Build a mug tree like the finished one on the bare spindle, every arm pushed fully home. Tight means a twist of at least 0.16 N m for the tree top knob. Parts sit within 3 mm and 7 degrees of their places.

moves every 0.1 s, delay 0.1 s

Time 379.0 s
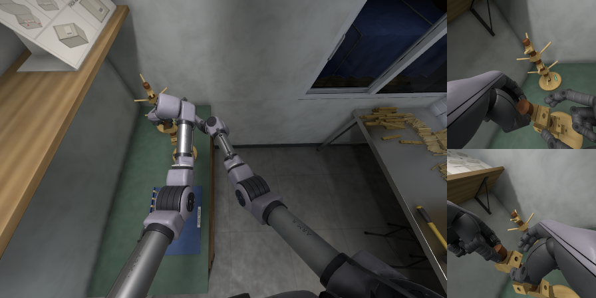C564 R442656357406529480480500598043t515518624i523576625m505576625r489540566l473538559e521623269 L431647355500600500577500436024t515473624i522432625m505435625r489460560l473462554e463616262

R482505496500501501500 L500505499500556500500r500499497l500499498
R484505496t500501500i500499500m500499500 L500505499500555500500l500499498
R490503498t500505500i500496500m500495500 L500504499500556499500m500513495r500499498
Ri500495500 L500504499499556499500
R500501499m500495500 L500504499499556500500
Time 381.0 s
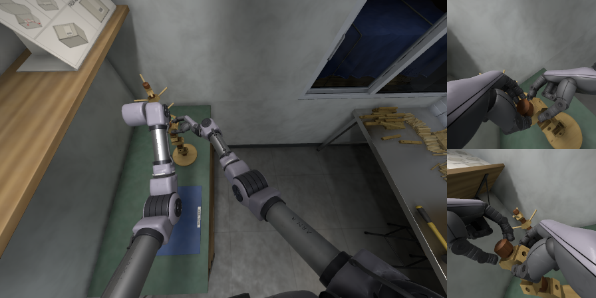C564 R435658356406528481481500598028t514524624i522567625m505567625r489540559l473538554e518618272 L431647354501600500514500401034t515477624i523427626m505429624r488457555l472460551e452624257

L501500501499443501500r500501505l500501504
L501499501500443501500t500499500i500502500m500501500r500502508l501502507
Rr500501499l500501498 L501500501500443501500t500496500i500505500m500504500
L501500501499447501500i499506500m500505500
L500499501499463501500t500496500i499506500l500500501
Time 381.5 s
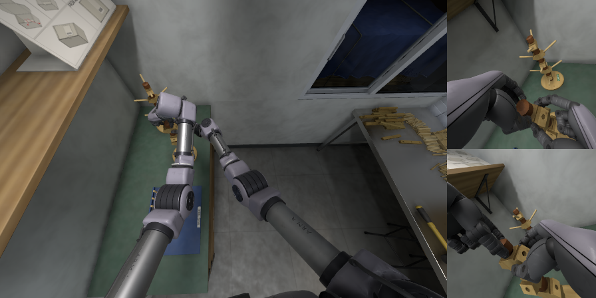C564 R435658356406528482481500598028t515524624i522567625m505567625r488541557l472539552e518618272 L431647355501600500591499458030t515476624i522431626m505431625r489460566l473463559e462615262

Rr500501499l500501499 Lt501500500i500502499m500499500
Lt502489497i500506498m500504498r500500499l500500499
L500500499t503478493i499511496m500509496r500500497l500500497
L500500499500500500500t502480494i499510497m500509497
Li499511497r500500497
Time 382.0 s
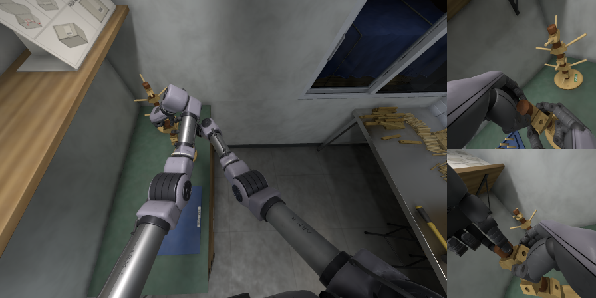C564 R435658356406528481481500598028t515524624i522567625m505567625r488543556l472540551e518618272 L431647355500600500598500479025t515474624i522433625m505434624r489460564l473463558e462606268

L500500500500501500500t502477493i499513496m500510497r500500497l500500498
L500503500500507500500t502474492i499515496m500511496l500500498
L501506500500516500500t502472490i499516495m500512495r500500497l500500498
L501507499500531500500t503471489r500500497l500500498
L501507498499545500500l500499498
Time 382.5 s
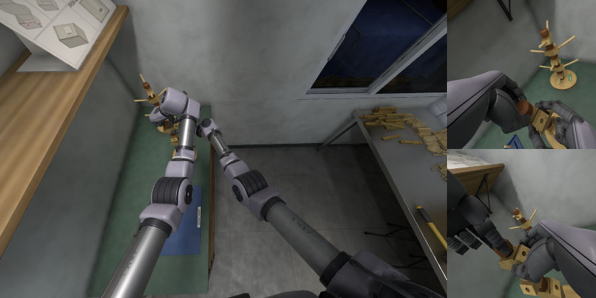C564 R435658356406528481481500598028t515524624i522567625m505567625r488543556l472540551e518618272 L431647355500600500594500465024t514473624i522434625m505434624r489460560l473463555e462609266

L500507498499553500500r500499497l500499498
L500507498500555500500t504472490l500499498
L500507498500556500500
L500507498500555500500r500499499l500499499
L500507498499556500500
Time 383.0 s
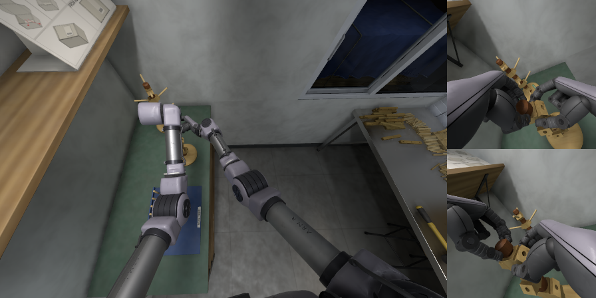C564 R435658356406528481481500598028t515524624i522567625m505567625r488543556l472540551e518618272 L431647355499600500529500404024t514473624i522434625m505434624r488459557l473462552e459623257

L500506498499556499500
L500506498499556499500r500498499l500499499
L500507498500554499500
L500506498500548499500
L500506498500544499500
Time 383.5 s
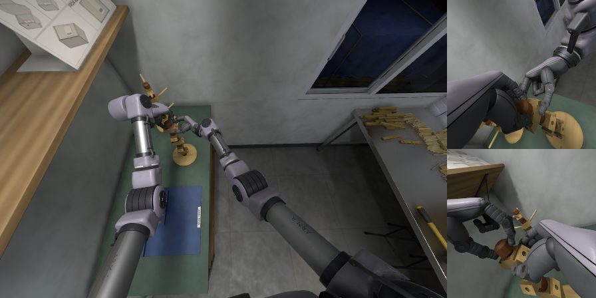C564 R435658356406528482481500598028t515524624i522567625m505567625r488543556l472540551e518618272 L431647355499600501440500420024t514473624i522434625m505434624r488457555l472460551e441618262

L500506499499537499500t503478493i499512497m500509497
L500502498499523500500t501492498i500504499m500503499
L501499498500508500500t499500500i500499500m500499500
L501499498500487500500t499501500
L501500499500470499500t499501500m500499500
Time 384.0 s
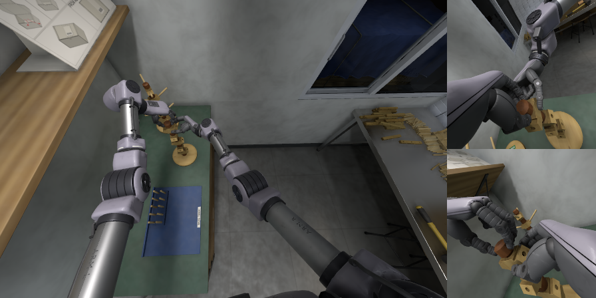C564 R435658356406528482481500598028t515524624i522567625m505567625r488543556l472540551e518618272 L431647355499600501413500450027t515475624i522432625m505433624r488457555l472460551e434601270

L501500499500460499500i500499500
L500500500500453500500t500502500i500498500m500499500
L500500500500447500500
L501501499500443500500
L501501500500442500500
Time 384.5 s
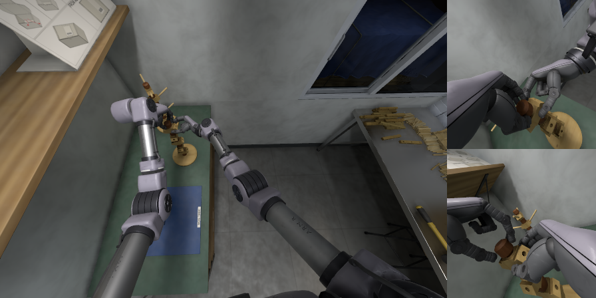C564 R435658356406528482481500598028t515524624i522567625m505567625r488543556l472540551e518618272 L431647354500600500475500403032t514477624i523430625m505431625r488457555l472460551e444621260

L500501500500442501500m500500499
L501501500499442501500i500501500
L501500500499442501500m500501500
L501500501499444501500t501499501i500501500m500500502r501503511l501502509
L501500501500443501500t501496501m500502502
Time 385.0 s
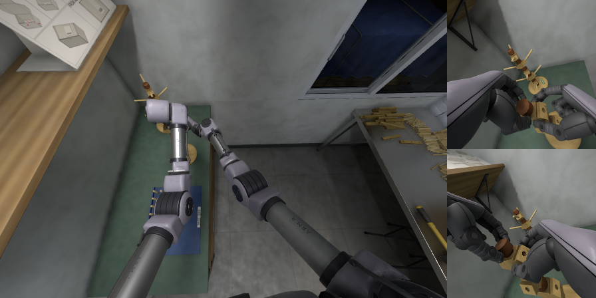C564 R435658356406528482481500598028t515524624i522567625m505567625r488543556l472540551e518618272 L431647354501600500569499428032t514477624i523429626m505431624r488457555l472460551e461621259

L501500501500448501500m500504501
L500499500499467501500t500494500m500506500
L500499500499487501500t500498500m500502500
Lt501487496i500506498m500506497r500500499l500500499
L500500500500500500500t503476492i499512497m500511495r500500497l500500497
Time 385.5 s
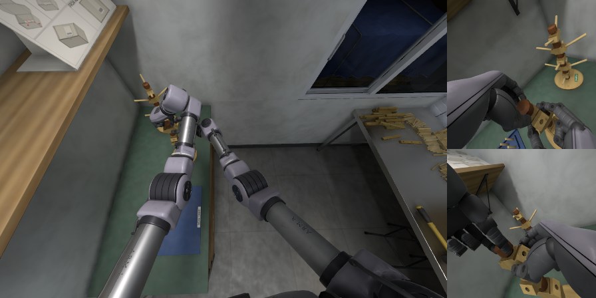C564 R435658356406528482481500598028t515524624i522567625m505567625r488543556l472540551e518618272 L431647355500600500598500479028t514474625i523430625m505433626r489460566l473462560e462606268

L500501500500501500500t504468488i499516496m500516493
L500503500500508500500t504469488r500500497
L501506500500517500500r500500497l500500498
L501507499500533499500l500500498
L501507498500546499500r500500497l500500498
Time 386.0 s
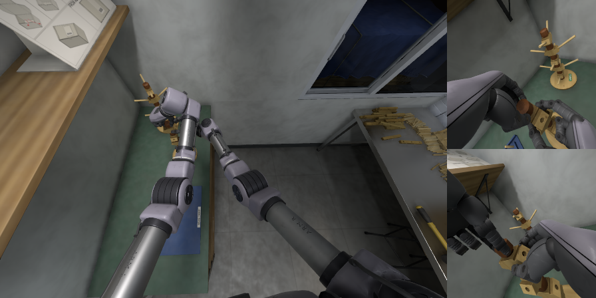C564 R435658356406528482481500598028t515524624i522567625m505567625r488543556l472540551e518618272 L431647355499600500593500464024t514472624i522432625m505434625r489460562l473462556e462609266

L500507498500548500500r500500497l500500498
L500507498500544500500
L500507499499540500500r500499497l500499498
L501507499499540500500
L501507499500540500500
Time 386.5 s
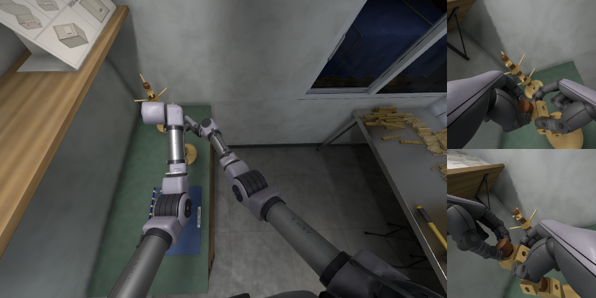C564 R435658356406528482481500598028t515524624i522567625m505567625r488543556l472540551e518618272 L431647355499600500542500409024t516472624i522432625m505435625r488459558l473462553e460623257

L501507498500540499500r500499499l500499498
L501507498499540499500
L501507499499538500500
L501506499499530500500
L501506498499520499500
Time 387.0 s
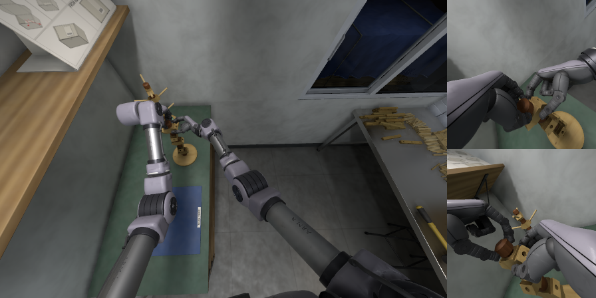C564 R435658356406528482481500598028t515524624i522567625m505567625r488543556l472540551e518618272 L430647355499600501477500403023t518472624i522431625m505435625r488458556l472460551e448623258

R501501499500500500500 L501501499500500500500t498470489i499517495m500513495r500499499l500499500
hold
hold
L499501500
hold
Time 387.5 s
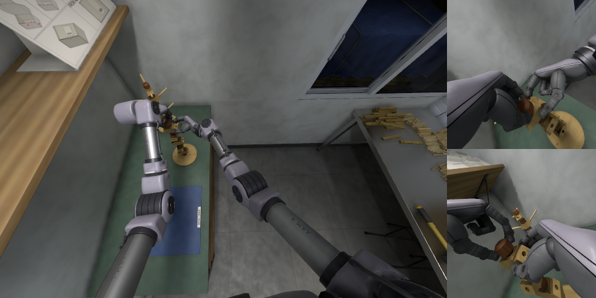C564 R435658356406528482481500598028t515524624i522567625m505567625r488543556l472540551e518618272 L430647355499600501475501403024t517471624i522431625m505435625r488457555l472460551e446622259

hold
L500503499500505500500
L500506499500512500500t498471488
L500508499500517500500
L500507499499518500500
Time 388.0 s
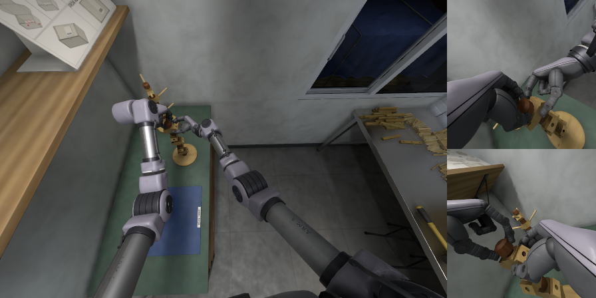C564 R435658356406528482481500598028t515524624i522567625m505567625r488543556l472540551e518618272 L430648355499600501465501406023t517472624i522431625m505435625r488457555l472460551e445622259

L500507498499519500500
L500507498499519500500
R500500499 L500507498499519500500
L500507498499519500500
L500507498499514500500
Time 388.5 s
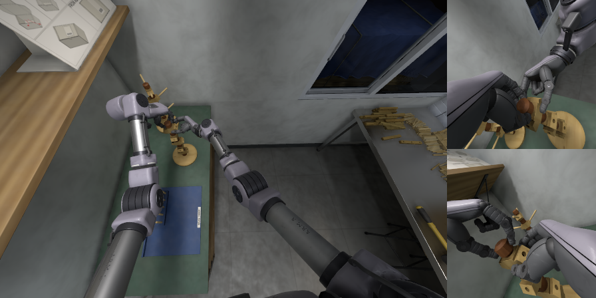C564 R435658356406528482481500598028t515524624i522567625m505567625r488543556l472540551e518618271 L430648355499600502438501421023t516472624i522431625m505436625r488457555l472460551e439616262

L500507498499508500500
hold
hold
Rt503529491i499486496m500485494 L500504499t498478493i499512497m500508497
Rt502526492i499487496m500487494 L500502499t499494498i500503499m500502499
Rt502523493i499489497m500488495 L500501500t500501500i500499500m500499500
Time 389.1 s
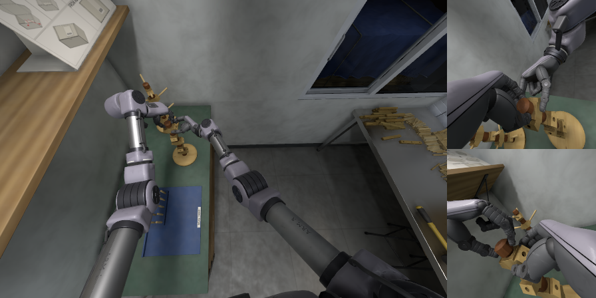C564 R435658356406528482481500598028t515524624i522567625m505567625r488543556l472540551e518618272 L430648355499600502431501427024t516472624i522431625m505436625r488457555l472460551e437613264

Rt502522494m500489496 L500502500500500500500
Rt502521494i499490497 Lm500499500
Rt501515496i499493498m500492497 L500499499t500500499i500499500m500499500
Rt500505499i500498499m500497499 L500488499t500502500i500497500m500497500
Rt501500500i500501500m500501500 L500478500t500508500i501493500m500491500r500501503l500501503
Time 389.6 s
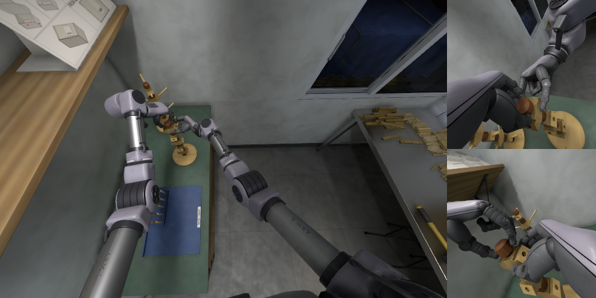C564 R435658356406528482481500598028t515523624i522567625m505567625r488543556l472540551e518618272 L430648355499600502431501427028t516475624i523429625m505434625r488457555l472460551e437613264

Rt500499500 L496479502502498501500t499509500i501492500m500491500r500501505l500501504
Ri500501500m500501500 L491487504505495501500t499506500i500496500r500501505l500501504
L483497504509491501500r500501505l500501504
R502499500t500498500i500503500m500503500 L476502504512487501500i500503500r500501505l500501504
R510495502501498497500t500494500i501506500m500506500r500499503l500499502 L468507496512485502500r500501505l500501504
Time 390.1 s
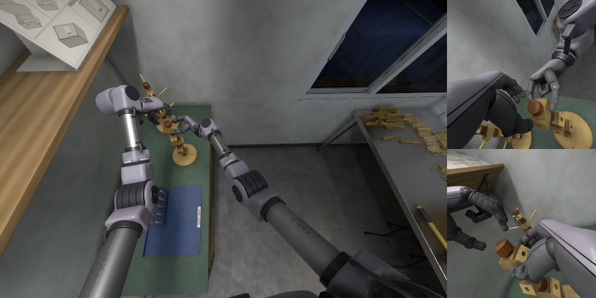C564 R435658356406528482481500598033t515521624i522569625m505569625r488543556l472540551e518618272 L426640357498600508436505423045t515483624i523422625m505424625r488458561l473461555e436614264

R520490504502496493500i501506500m500506500r500498506l501498505 L464510485511484504500r500501503l500501502
R528486505502496490500t500497500r500497507l501498506 L465513471508484504500r500501502l500501501
R534486504502497489500t500501500r500499506l501498506 L467514459505485504500
R541491502503499490500r500500504l500499504 L472513452501487504500
R550494500505501491500r500500503l500500503 L476511450500488504500
